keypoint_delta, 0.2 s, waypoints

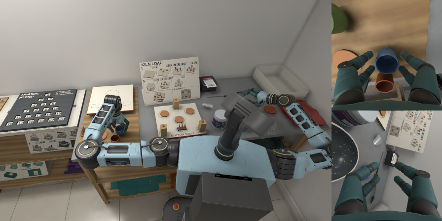R 506 733 834, -58 50 64, -33 -87 37, 32, tips 18 -24 131, 19 24 131, -19 25 131, -19 -24 131. L -259 859 680, 0 100 -1, 99 0 -10, 56, tips 19 36 131, 19 -36 131, -19 -36 131, -19 36 131. Base. Camera 918, 1 72 70, 100 -2 0

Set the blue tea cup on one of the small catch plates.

R500500500499496502502504499i500500500m500501500r500500500 L500503500505499500496499501t500500500i500499500m500500500r500500500 B500500500
